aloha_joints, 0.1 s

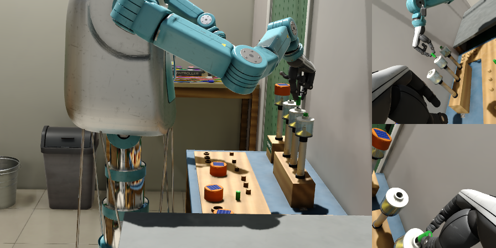R joints 65 16 -63 93 42 -77 35, 522 4 1058, -1 1 -100, 86 51 -1, 3, tips 15 33 124, 16 56 126, 6 45 62. L joints 28 101 -51 130 126 -18 -54, 343 293 1064, 17 -20 -97, -60 76 -26, 6, tips 15 -32 124, 16 -62 126, 6 -43 74. Torso joints 411. Base. Camera 134 -1652 1404, 3 97 -26, 100 -2 3
[0.489, 1.768, -0.892, 2.277, 2.194, -0.308, -0.941, 0.06, 0.015, -0.032, 0.124, 0.016, -0.062, 0.126, 0.006, -0.043, 0.074, 1.136, 0.278, -1.104, 1.617, 0.736, -1.344, 0.610, 0.03, 0.015, 0.033, 0.124, 0.016, 0.056, 0.126, 0.006, 0.045, 0.062, 0.411, 0.000, 0.000, 0.000]

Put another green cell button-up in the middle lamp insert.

[0.489, 1.768, -0.892, 2.277, 2.194, -0.308, -0.941, 0.06, 0.015, -0.032, 0.124, 0.016, -0.062, 0.126, 0.006, -0.043, 0.074, 1.130, 0.283, -1.107, 1.625, 0.725, -1.337, 0.613, 0.00, 0.017, 0.043, 0.121, 0.018, 0.046, 0.122, 0.006, 0.045, 0.062, 0.411, 0.000, 0.000, 0.000]
